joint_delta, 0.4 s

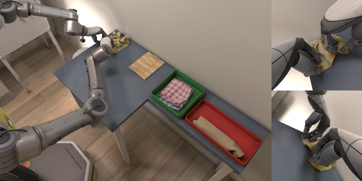R joints 59 9 -58 66 27 -33 20, 790 162 21, 39 20 -90, 55 73 40, 6, tips 17 39 134, 25 61 136, 7 62 135, -11 63 131. L joints 84 54 -102 71 -115 21 -126, 797 244 19, 20 -7 -98, -97 15 -21, 9, tips 17 -38 134, 25 -64 135, 6 -64 135, -11 -65 131. Torso joints 628. Base. Camera 293 -709 968, 34 45 -83, 73 -68 -7

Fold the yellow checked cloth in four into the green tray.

R499497499492501506498501t499499501i500500500m500500500r500500500 L497497499494503497497504t499504501i500499500m500499501r500499500 B500500500
